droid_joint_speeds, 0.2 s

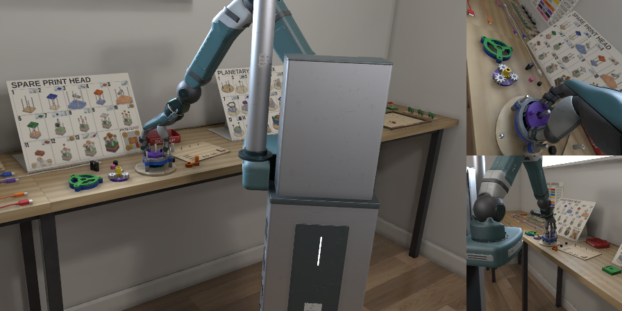R joints -68 28 121 -6 0, 237 487 63, 0 0 -100, 37 93 0, 51, tips 15 14 124, 24 80 126, 7 80 125. Torso joints 610. Base. Camera -1191 221 558, 94 1 -33, 2 -100 4

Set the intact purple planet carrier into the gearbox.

[0.00, 0.00, 0.00, 0.00, 0.00, 0.62, 0.004, -0.017, 0.005, -0.003, 0.008, 0.001, 0.000, 0.007, 0.001, 0.000, 0.000, 0.000, 0.00]
